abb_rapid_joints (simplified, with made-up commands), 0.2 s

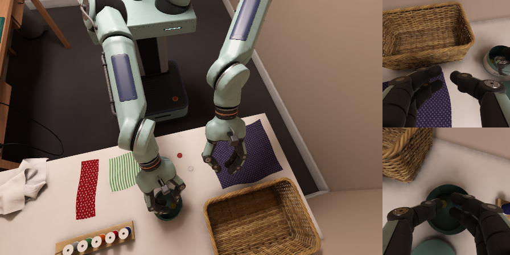R joints -23 85 -55 33 34 45 58, 957 -54 66, 59 11 -80, 24 -97 5, 12, tips 0 -18 176, 15 16 178, -15 17 178. L joints 12 61 38 68 107 -47 -31, 901 139 143, 64 -6 -77, -10 -99 0, 14, tips 0 19 177, 15 -18 178, -15 -18 178. Torso joints 542. Camera 962 -22 691, -36 16 -92, 26 96 7
T_ROB_R: MoveAbsJ [-22.7,85.3,-54.8,33.5,34.5,44.7,58.2], v10, fine, tool0;
T_ROB_R: g_MoveTo 12.0;
T_ROB_R: Set_thumb [0.0,-18.0,176.4];
T_ROB_R: Set_index [15.2,16.4,178.0];
T_ROB_R: Set_middle [-15.2,16.5,177.9];
T_ROB_L: MoveAbsJ [11.7,61.1,37.8,68.4,107.3,-47.3,-31.2], v10, fine, tool0;
T_ROB_L: g_MoveTo 14.0;
T_ROB_L: Set_thumb [0.0,18.8,176.6];
T_ROB_L: Set_index [15.2,-17.7,178.0];
T_ROB_L: Set_middle [-15.2,-17.8,178.2];
Set_torso [541.5];

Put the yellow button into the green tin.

T_ROB_R: MoveAbsJ [-23.1,84.5,-55.0,33.6,34.0,45.6,58.2], v60, fine, tool0;
T_ROB_R: g_MoveTo 14.2;
T_ROB_R: Set_thumb [0.0,-19.4,176.6];
T_ROB_R: Set_index [15.2,18.1,178.2];
T_ROB_R: Set_middle [-15.2,17.8,178.2];
T_ROB_L: MoveAbsJ [11.7,61.0,37.8,68.5,107.3,-47.2,-31.1], v10, fine, tool0;
T_ROB_L: g_MoveTo 13.9;
T_ROB_L: Set_thumb [0.0,18.9,176.6];
T_ROB_L: Set_index [15.2,-18.0,178.3];
T_ROB_L: Set_middle [-15.2,-17.0,178.5];
